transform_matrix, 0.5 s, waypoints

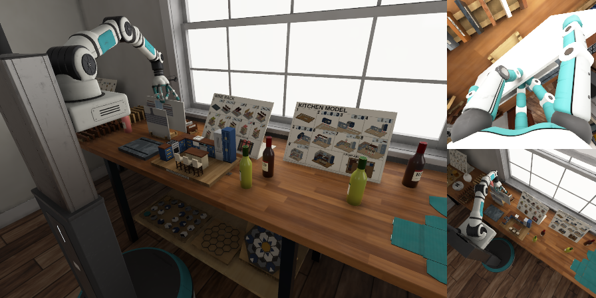R 657 297 232, -14 -18 -97, -99 1 14, 2, tips 0 -8 146, 95 -31 143, 5 7 147, -6 7 147, -96 -31 142. Base. Camera -322 -886 614, 71 54 -45, 58 -81 -6
matrix: 0.018 -0.990 -0.136 0.657 -0.983 0.007 -0.182 0.297 0.181 0.137 -0.974 0.232; gripper: 0.002; thumb: 0.000 -0.008 0.146; index: 0.095 -0.031 0.143; middle: 0.005 0.007 0.147; ring: -0.006 0.007 0.147; little: -0.096 -0.031 0.142
base: 0.000 0.000 0.000

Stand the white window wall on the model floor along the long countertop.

matrix: 0.022 -0.987 -0.160 0.647 -0.978 0.012 -0.207 0.251 0.206 0.161 -0.965 0.236; gripper: 0.015; thumb: 0.000 0.015 0.128; index: 0.091 -0.029 0.144; middle: -0.010 -0.014 0.129; ring: 0.009 -0.011 0.131; little: -0.089 -0.029 0.145
base: 0.000 0.001 0.000
